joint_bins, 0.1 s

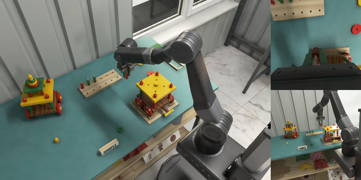R joints -17 38 73 -2 63 21, 626 93 194, 11 0 -99, -6 -100 0, 18. Torso joints 446. Base. Camera -104 663 1131, 49 -43 -76, -66 -75 0

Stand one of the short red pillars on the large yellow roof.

132 118 138 128 128 124 24 128 128 128 128
